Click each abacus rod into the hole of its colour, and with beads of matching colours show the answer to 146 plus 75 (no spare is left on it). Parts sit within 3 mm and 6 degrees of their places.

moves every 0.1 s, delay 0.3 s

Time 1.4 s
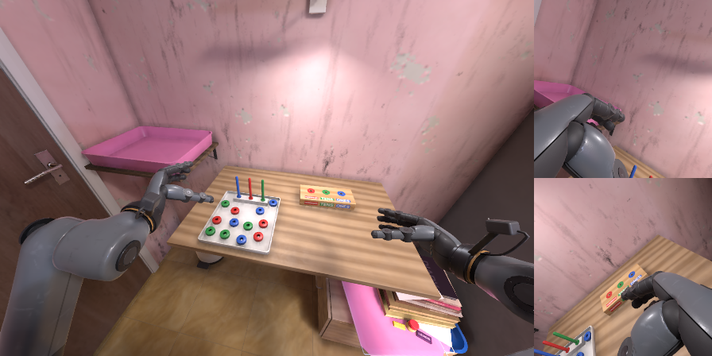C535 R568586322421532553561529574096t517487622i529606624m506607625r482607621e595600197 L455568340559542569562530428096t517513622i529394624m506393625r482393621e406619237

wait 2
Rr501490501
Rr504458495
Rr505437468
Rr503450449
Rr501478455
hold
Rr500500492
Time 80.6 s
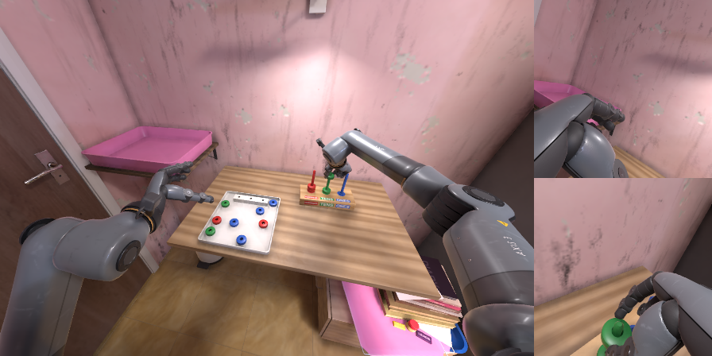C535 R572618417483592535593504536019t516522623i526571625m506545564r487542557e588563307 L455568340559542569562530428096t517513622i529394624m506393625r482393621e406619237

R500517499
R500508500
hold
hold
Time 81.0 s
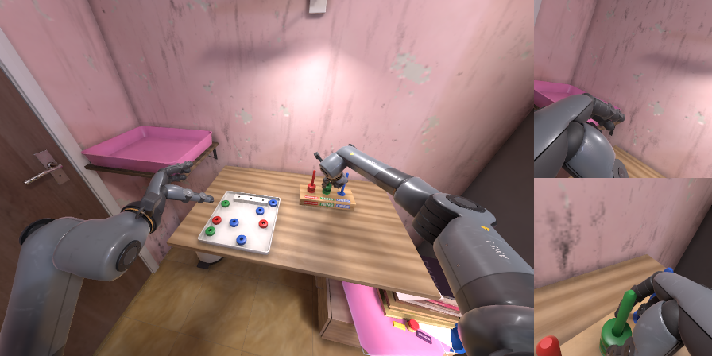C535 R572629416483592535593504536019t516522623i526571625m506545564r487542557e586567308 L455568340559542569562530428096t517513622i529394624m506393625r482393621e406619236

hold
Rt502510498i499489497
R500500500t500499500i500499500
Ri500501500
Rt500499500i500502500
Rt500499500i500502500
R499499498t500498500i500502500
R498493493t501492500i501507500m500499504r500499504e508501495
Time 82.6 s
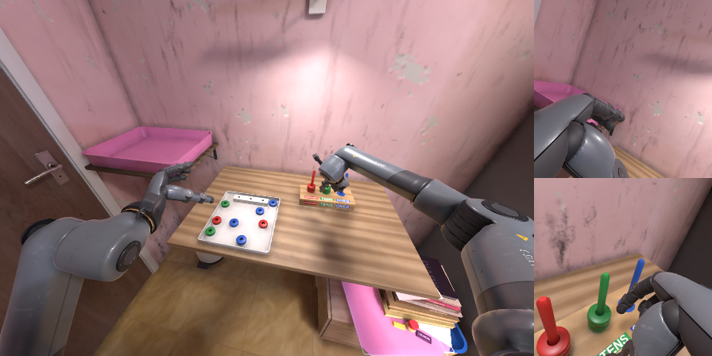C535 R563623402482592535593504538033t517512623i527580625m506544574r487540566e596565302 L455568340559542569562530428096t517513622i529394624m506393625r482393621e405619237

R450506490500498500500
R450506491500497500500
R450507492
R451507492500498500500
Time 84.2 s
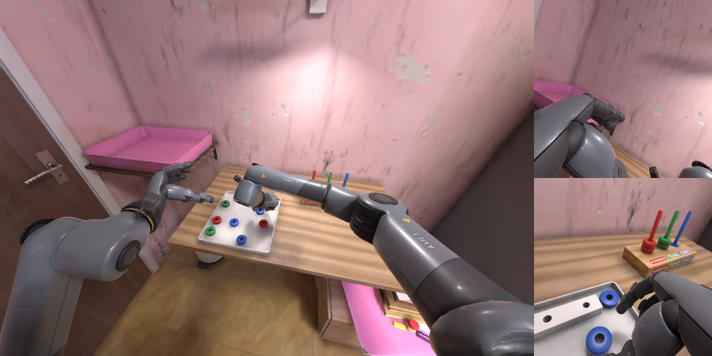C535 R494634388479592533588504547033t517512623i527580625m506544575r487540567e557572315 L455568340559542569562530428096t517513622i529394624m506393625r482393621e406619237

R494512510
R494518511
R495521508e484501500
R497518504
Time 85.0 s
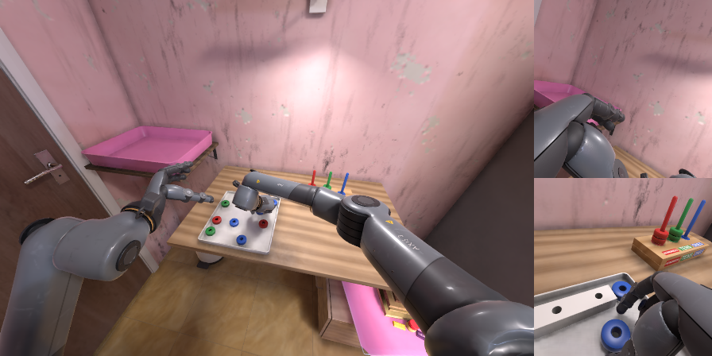C535 R492644392479592533588504547033t517512623i527580625m506544575r487540567e549574315 L455568340559542569562530428096t517513622i529394624m506393625r482393621e406619237

hold
Rt500506500i499494500
Rt500511500i499489500
Rt500512500i499488500
Rt500501500i500498500
Rt501506499i499493498m500500499r500500499
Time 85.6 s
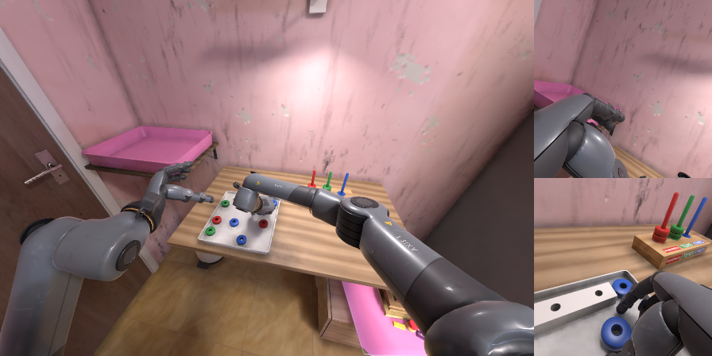C535 R492645392479592533588504547029t517515623i526577625m506544575r487540567e549575315 L455568340559542569562530428096t517513622i529394624m506393625r482393621e406619237

Rt502515497i499485496m500500497r500500497
Rt502520495i498481494
Rm500500497r500500497
R500494500t503521495i498480494m500500497r500500497
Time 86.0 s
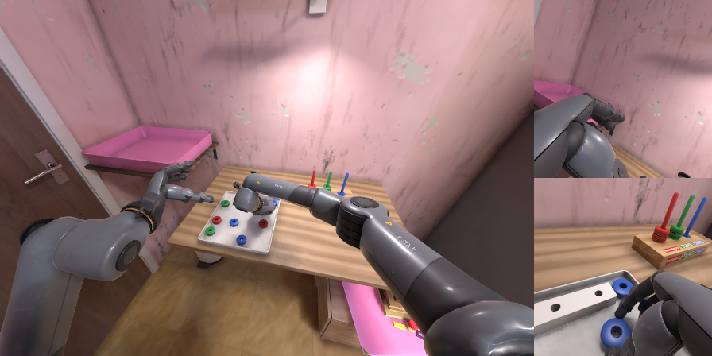C535 R492645392479592533588504547020t516520623i526571625m506544574r487540566e549574315 L455568340559542569562530428096t517513622i529394624m506393625r482393621e406619237

R501484500m500500497r500500497
R508475502500499499500m500500497r500500497
R521470505t505520495m500500497r500500497
R532469507500498500500
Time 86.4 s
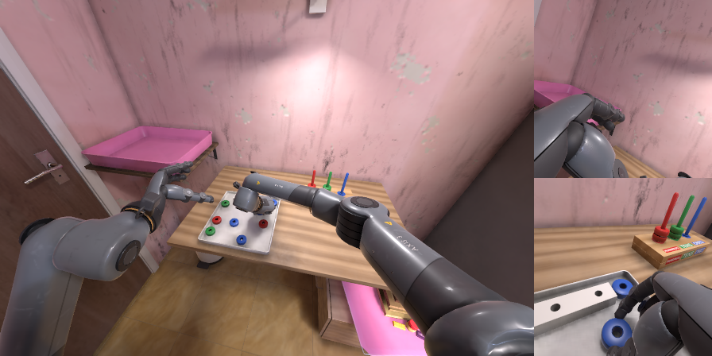C535 R492643392478592533588504547018t515522623i526570624m506544570r487540562e550573315 L455568340559542569562530428096t517513622i529394624m506393625r482393621e406619237

R540468508500497501500m500500497r500501498
R544469509500497500500
R545470510500497500500
R546472511500497500500m500501498r500501499
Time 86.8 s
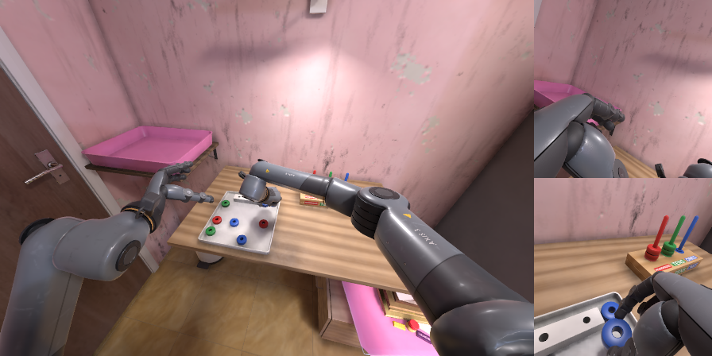C535 R502630395478592533587503549018t515522623i526570625m506544567r487540559e564566316 L455568340560542569562530428096t517513622i529394624m506393625r482393621e406619237

R548475511499497500500
R548478511499497500500
R549479511500497500500
R550481511500497500500
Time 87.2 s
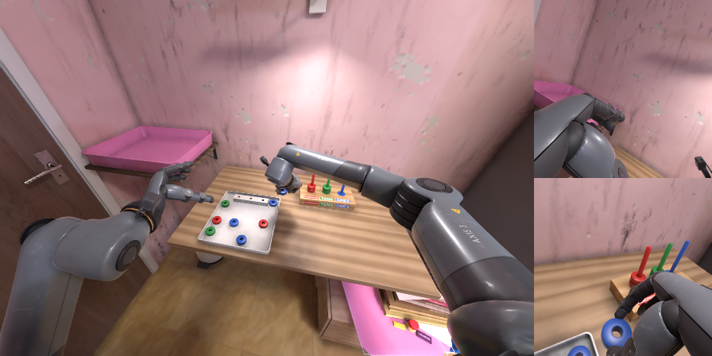C535 R522617399477592532585503553019t515522623i526570625m506545564r487542557e581559312 L455568340560542569562530428096t517513622i529394624m506393625r482393621e406619237

R551483511500497500500
R552485511500498500500
R552487512500498500500
R551488512500497500500
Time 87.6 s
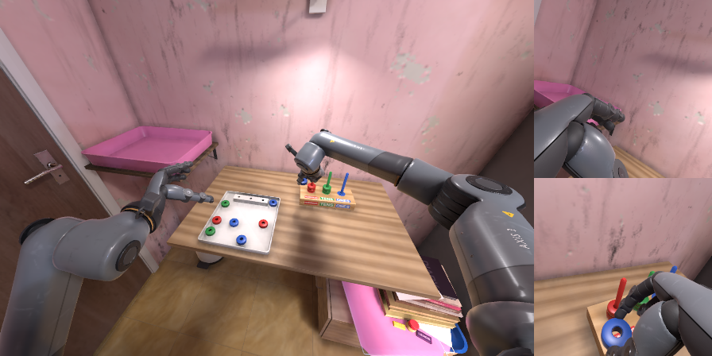C535 R544609404475592530582504557019t515522623i526570625m506545563r487542557e593554305 L455568340560542569562530428096t517513622i529394624m506393625r482393621e406619237

R552489512500497500500t505520495r500501499
R552492511501497500500
R551495511501498500500
R543499509500498500500
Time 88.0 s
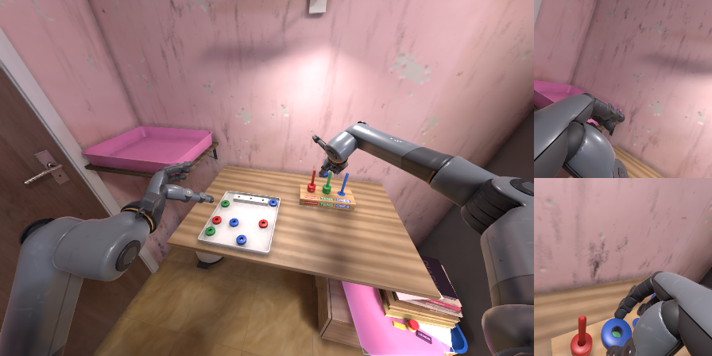C535 R567603409474592529580504560019t515522623i526570625m506545563r487542557e600552299 L455568340559542569562530428096t517513622i529394624m506393625r482393621e406619237

R530502507
R517503504
R506502502
hold
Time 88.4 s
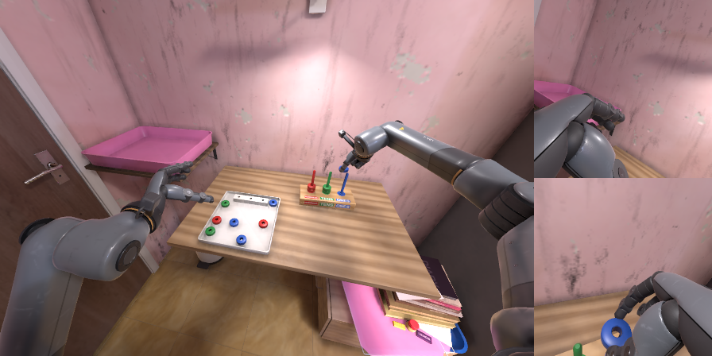C535 R587601413473592528578504563019t516522623i526570625m506545563r486543556e602553297 L455568340559542569562530428096t517513622i529394624m506393625r482393621e406619237

hold
hold
R501504500
R501510500
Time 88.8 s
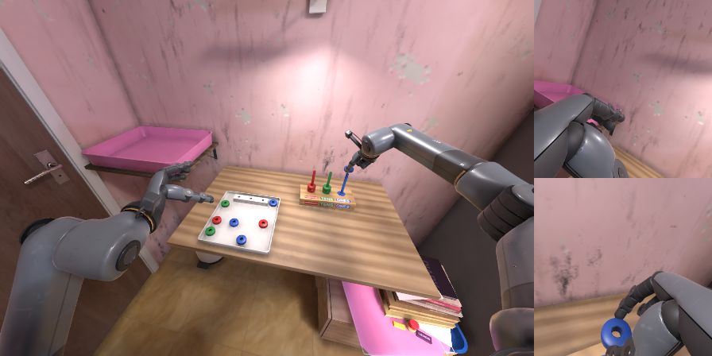C535 R590602414473592528578504563019t516522623i526570625m506545563r486543556e602554297 L455568340559542569562530428096t517513622i529394624m506393625r482393621e406619237

R500513500
R500513500
R500517500
R500523500
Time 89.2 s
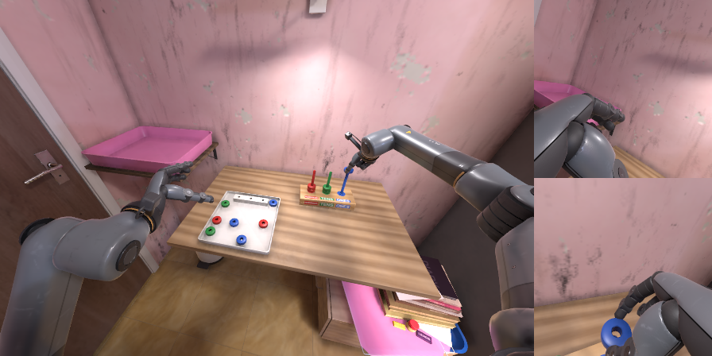C535 R590605414473592528578504563019t516522623i526570625m506545563r486543556e602555297 L455568340559542569562530428096t517513622i529394624m506393625r482393621e406619237

R500531500
R500539500
R500541500
R500538500t505520495
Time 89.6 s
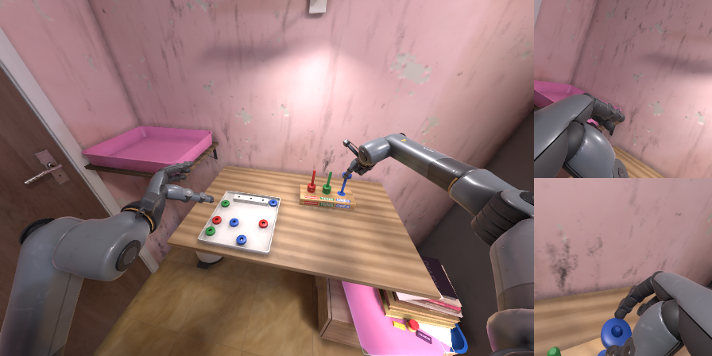C535 R590613414473592528578504563019t516522623i526570625m506545563r486543556e601559298 L455568340559542569562530428096t517513622i529394624m506393625r482393621e406619237

R500528500
R500519499
R499509499
hold
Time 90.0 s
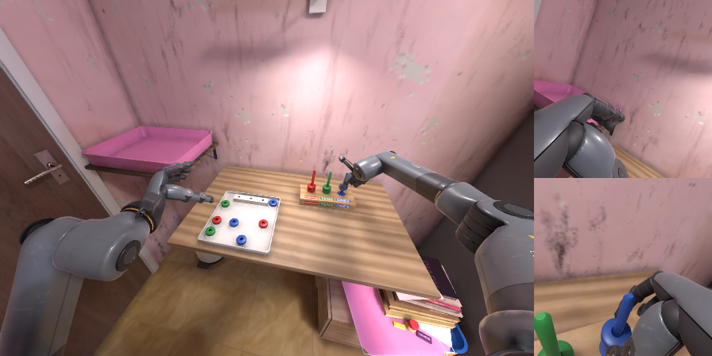C535 R591631414473592528578504563019t516522623i526570625m506545563r486543556e598565299 L455568340559542569562530428096t517513622i529394624m506393625r482393621e406619237

hold
hold
hold
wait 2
R499500500
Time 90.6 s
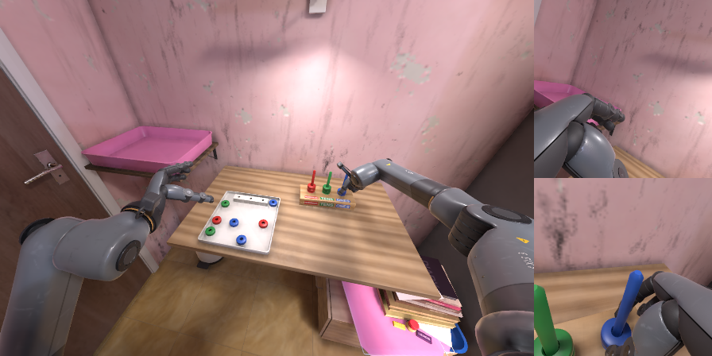C535 R590634414473592528578504563019t517522623i526570625m506545563r486543556e598566300 L455568340559542569562530428096t517513622i529394624m506393625r482393621e406619237

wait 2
Rt502510498i499489497
R499501500t500499500i500499500
Ri500501500
Rt500499500i500501500
Rt500498500i500501500
R500499499t500497500i500502500
R503492496t501493500i501507500m500499504r500499504
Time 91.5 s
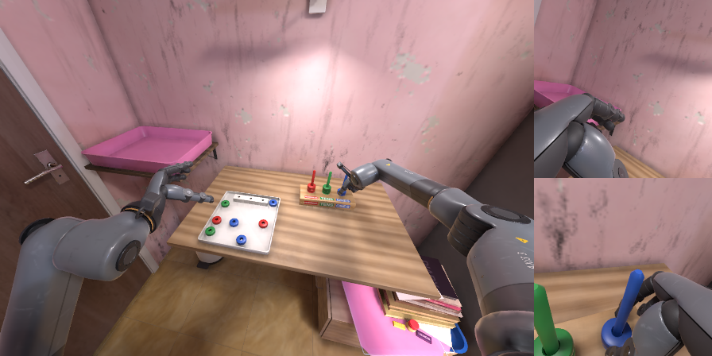C535 R590634414473592528578504563022t516520623i526572625m506545563r486543556e598567300 L455568340559542569562530428096t517513622i529394624m506393625r482393621e406619237

R507483491i501508500m500498507r500499505
R513473484i500505500m500499508r500499505
R516468477m500500506r500499506
R513463474i500499500m500501505r500499505
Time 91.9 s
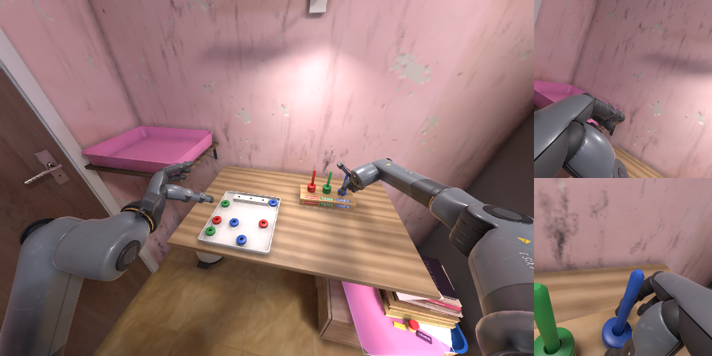C535 R591632413473592528578504563029t517516623i526577625m506544565r487542558e601564298 L455568340559542569562530428096t517513622i529394624m506393625r482393621e406619236

R506459474r500499504
R496457476m500500502
R489456478
R484456479
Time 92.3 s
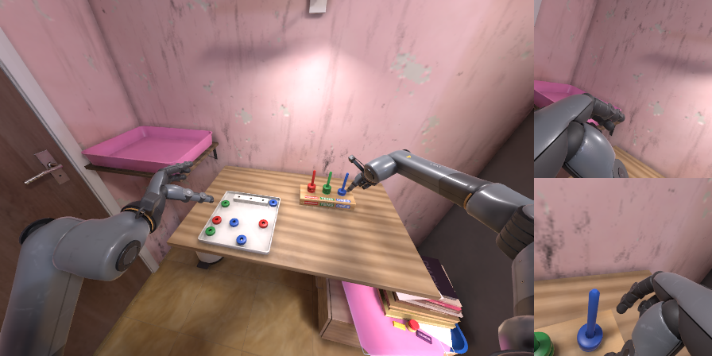C535 R596618403473592529578503563032t517513623i527580625m506544574r487541565e611554287 L455568340559542569562530428096t517513622i529394624m506393625r482393621e406619237

R482459480
R481463481
R481468481
R485480483
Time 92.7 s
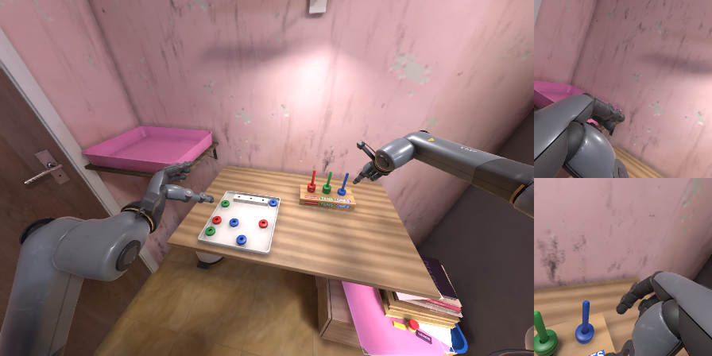C535 R592599393473592529578503563032t517513623i527580625m506544575r487540566e615545279 L455568340559542569562530428096t517513622i529394624m506393625r482393621e406619237

R490492487
R496500493
hold
hold
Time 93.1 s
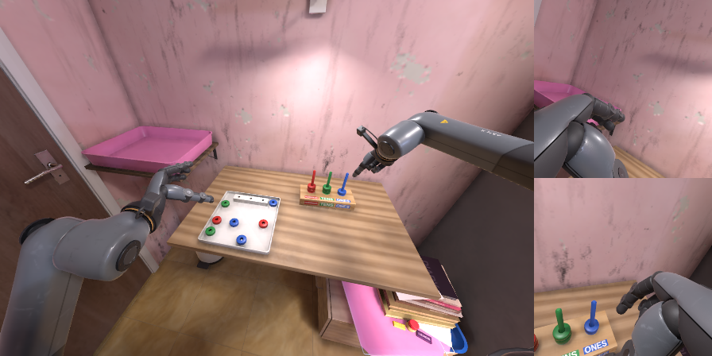C535 R585588386473592528578503563032t517513623i527580625m506544575r487540566e616541275 L455568340559542569562530428096t517513622i529394624m506393625r482393621e406619237

hold
R499499500
hold
hold
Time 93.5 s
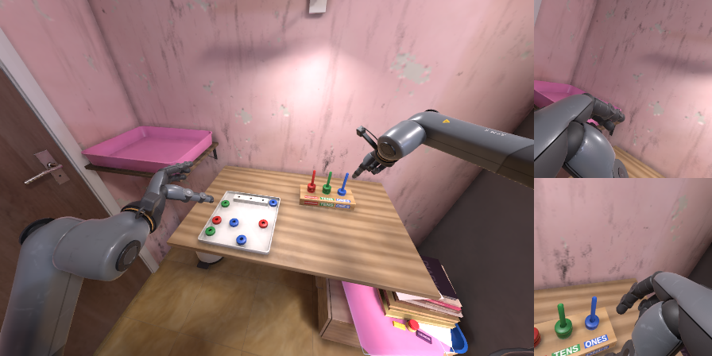C535 R584588385473592528578504563032t517513623i527580625m506544575r487540566e616541275 L455568340559542569562530428096t517513622i529394624m506393625r482393621e406619237

hold
hold
hold
hold
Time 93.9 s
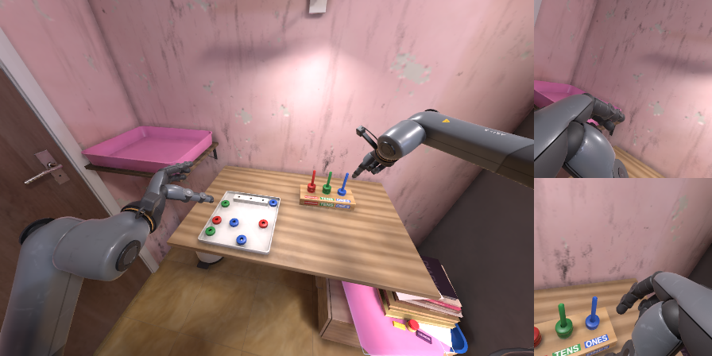C535 R584588385473592528578504563032t517513623i527580625m506544575r487540566e616541275 L455568340559542569562530428096t517513622i529394624m506393625r482393621e406619237

hold
hold
hold
hold
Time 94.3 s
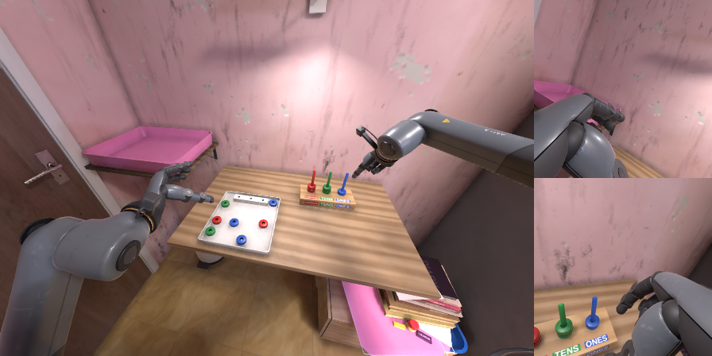C535 R584588385473592528578504563032t517513623i527580625m506544575r487540566e616541275 L455568340559542569562530428096t517513622i529394624m506393625r482393621e406619237

hold
hold
hold
hold
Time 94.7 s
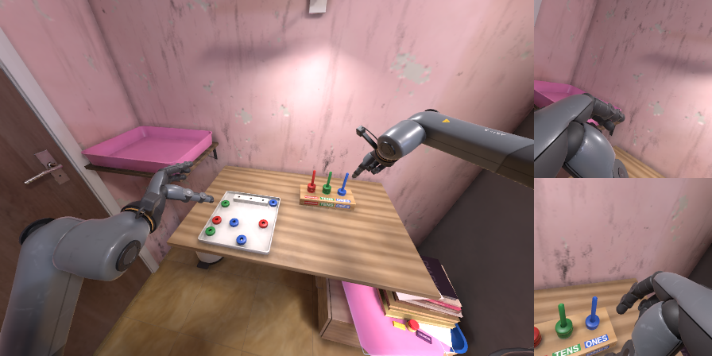C535 R584588385473592528578504563032t517513623i527580625m506544575r487540566e616541275 L455568340559542569562530428096t517513622i529394624m506393625r482393621e406619237

done
